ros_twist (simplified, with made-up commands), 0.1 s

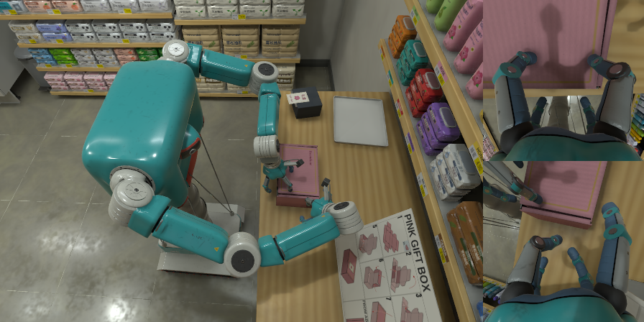R 535 -147 976, -28 49 -83, 75 -43 -51, 17, tips 0 -12 124, 73 0 123, 0 19 123, -49 0 123. L 428 -38 947, 25 -1 -97, 68 -71 18, 92, tips 0 53 123, 57 0 123, 0 -53 124, -52 0 123. Base. Camera 381 -563 1891, -9 54 -84, 99 9 -5

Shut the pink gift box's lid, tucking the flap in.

right_twist: {linear: {x: -0.064, y: -0.061, z: 0.128}, angular: {x: 0.62, y: -0.41, z: -0.28}}
right_gripper: {position: 0.017}
right_thumb: {thumb_x: 0.000, thumb_y: 0.000, thumb_z: 0.000}
right_index: {index_x: 0.000, index_y: 0.000, index_z: 0.000}
right_middle: {middle_x: 0.000, middle_y: 0.000, middle_z: 0.000}
right_ring: {ring_x: 0.000, ring_y: 0.000, ring_z: 0.000}
left_twist: {linear: {x: -0.003, y: -0.001, z: -0.023}, angular: {x: 0.00, y: 0.00, z: 0.00}}
left_gripper: {position: 0.092}
left_thumb: {thumb_x: 0.000, thumb_y: 0.000, thumb_z: 0.000}
left_index: {index_x: -0.010, index_y: 0.000, index_z: -0.002}
left_middle: {middle_x: 0.000, middle_y: 0.000, middle_z: 0.000}
left_ring: {ring_x: 0.000, ring_y: 0.000, ring_z: 0.000}
cmd_vel: {linear: {x: 0.000, y: 0.000}, angular: {z: 0.00}}
